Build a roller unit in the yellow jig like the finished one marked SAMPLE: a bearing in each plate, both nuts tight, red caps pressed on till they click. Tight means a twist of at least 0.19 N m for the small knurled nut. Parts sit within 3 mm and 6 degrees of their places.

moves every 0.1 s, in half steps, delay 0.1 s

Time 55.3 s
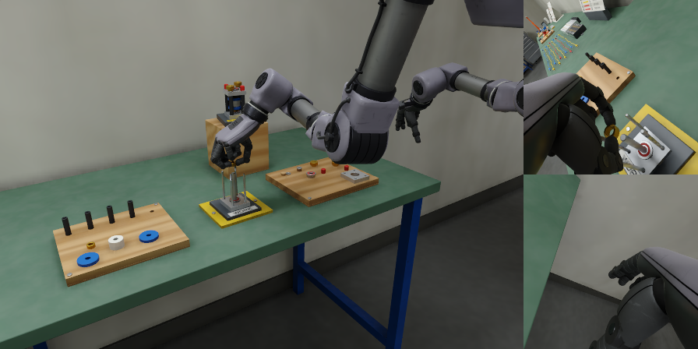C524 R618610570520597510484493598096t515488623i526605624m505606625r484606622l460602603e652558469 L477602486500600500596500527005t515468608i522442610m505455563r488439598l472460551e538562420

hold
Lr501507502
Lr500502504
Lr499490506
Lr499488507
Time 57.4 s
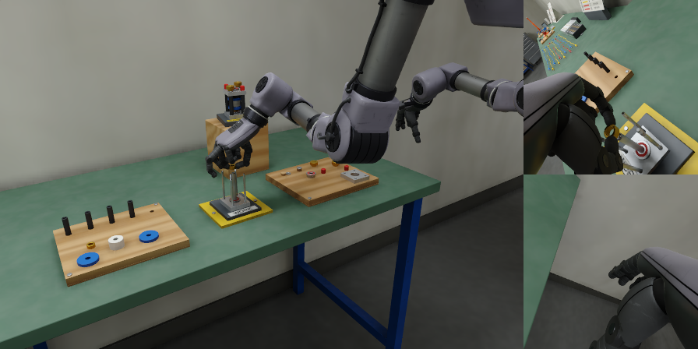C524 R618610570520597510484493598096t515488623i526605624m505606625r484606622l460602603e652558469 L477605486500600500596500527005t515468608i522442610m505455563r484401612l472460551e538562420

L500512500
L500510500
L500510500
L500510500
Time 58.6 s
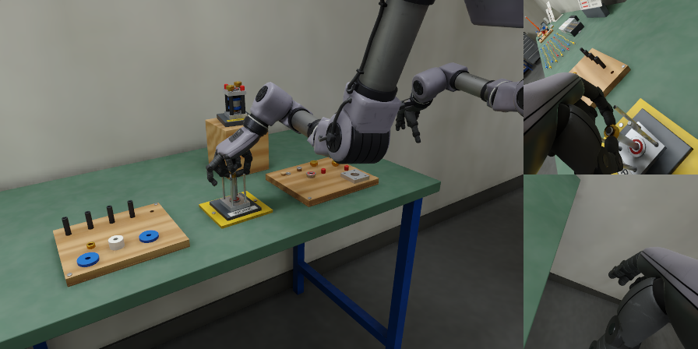C524 R618610570520597510484493598096t515488623i526605624m505606625r484606622l460602603e652558469 L476610486500600500596500527005t515468608i522442610m505455563r484401612l472460551e539563420

L500554500
L500546500
L500528500
L500508500
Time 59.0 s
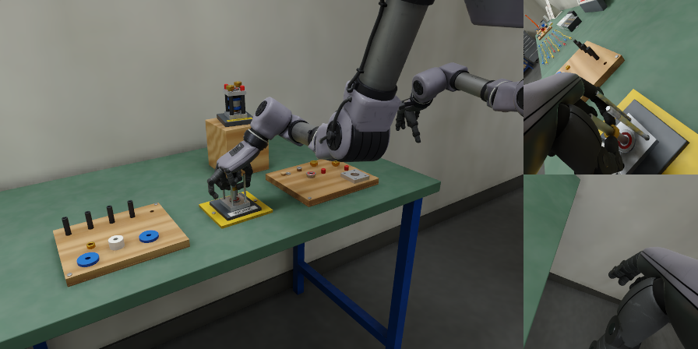C524 R618610570520597510484493598096t515488623i526605624m505606625r484606622l460602603e652558469 L476620487500600499596500528005t515468608i522442610m505455563r484401612l472460551e539562422

hold
hold
Lt499502507r501506505
Lt499503510
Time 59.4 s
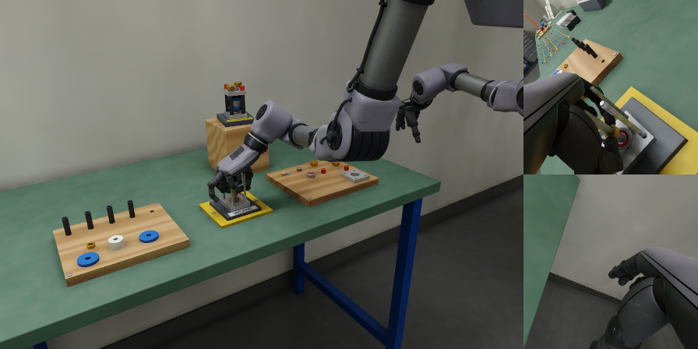C524 R618610570520597510484493598096t515488623i526605624m505606625r484606622l460602603e652558469 L476621487500600499596500528005t515468608i522442610m505455563r484401612l472460551e539562422

Lt499499509r501506505
Lt499501508r501507504
Lt499505505r500504504
Lt499508503r500501503
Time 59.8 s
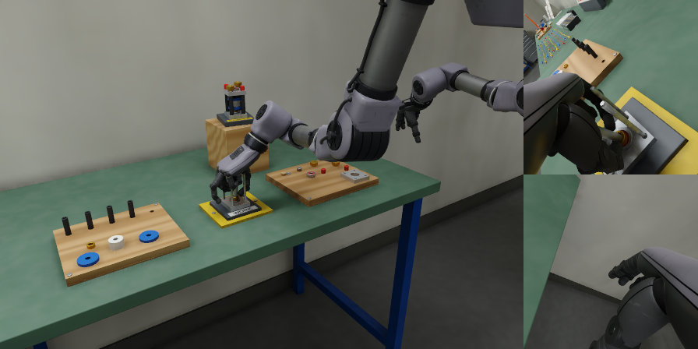C524 R618610570520597510484493598096t515488623i526605624m505606625r484606622l460602603e652558469 L476621487500600499596500528005t513472620i521449606m505455563r485409619l472460551e539562422

Lt499508502r500498501
Lt499506501
Lt499504501
hold
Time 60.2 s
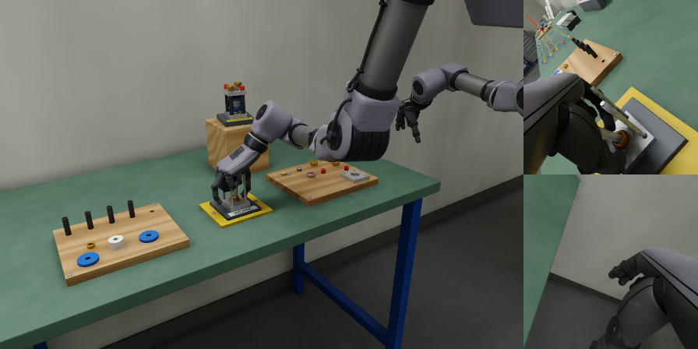C524 R618610570520597510484493598096t515488623i526605624m505606625r484606622l460602603e652558469 L476621487500600499596500528015t511482624i521449606m505455563r485409621l472460551e539562422

hold
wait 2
L498476499
L498448499
L497424501
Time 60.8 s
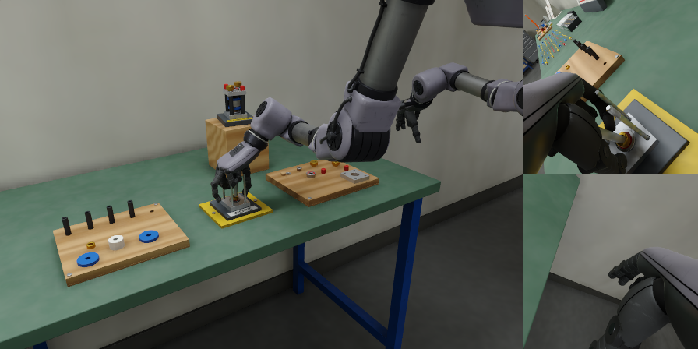C524 R618610570520597510484493598096t515488623i526605624m505606625r484606622l460602603e652558469 L476618486500600499596500528016t511483624i521449606m505455563r485409621l472460551e539562422

L500410500
L500412500
L500426500
L500458500
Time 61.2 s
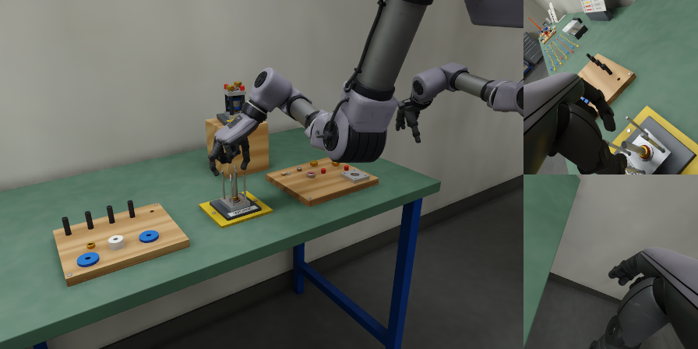C524 R618610570520598510484493598096t515488623i526605624m505606625r484606622l460602603e652558469 L476600486500600500596500528016t511483624i521449606m505455563r485409621l472460551e537562421

L500486500
hold
hold
Lt501504500i500497501m500501503r502524495l500501502
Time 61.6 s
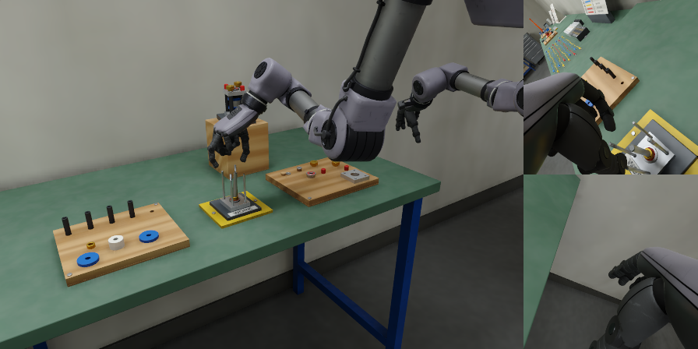C524 R618610570520597510484493598096t515488623i526605624m505606625r484606622l460602603e652558469 L476596486500600499596500528016t511483624i521449606m505455563r485409621l472460551e537562421

Lt502508499i500492502m500500506r504546474l501502505
Lt503511501i501487503m500500506r503545460l501502506
Lt503512501i502482503m500500506r501524465l500501505
Lt502513501i502479505m500501505r500507479l500501503
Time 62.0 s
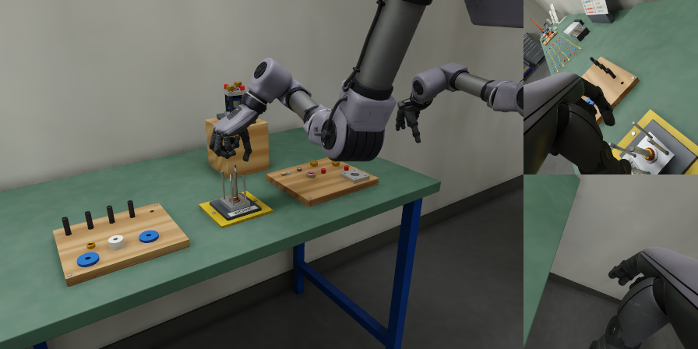C524 R618610570520597510484493598096t515488623i526605624m505606625r484606622l460602603e652558469 L476596486500600499596500528031t513493625i522439608m505456569r489458588l473462557e537562422

Lt501512499i502481509m500501504r500500487l500500502
Lt500512498i501486511r500500490
Lt500509498i501489511r500500493l500500501
Li501490507r500500496
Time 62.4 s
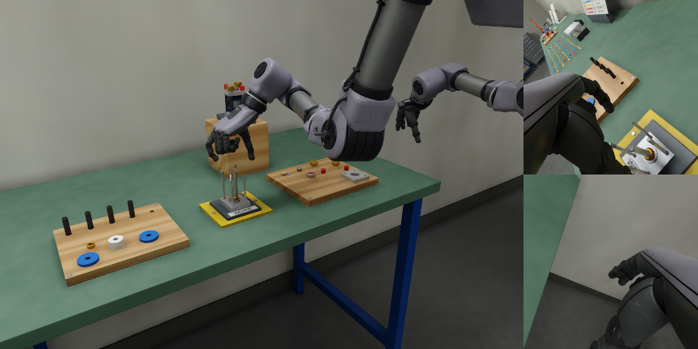C524 R618610570520597510484493598096t515488623i526605624m505606625r484606622l460602603e652558469 L476596486500600499596500528058t515508624i524414620m505457574r489460569l473462559e537562422

Li501493503
Li501491501r500500499
Li501492500
Li500494500
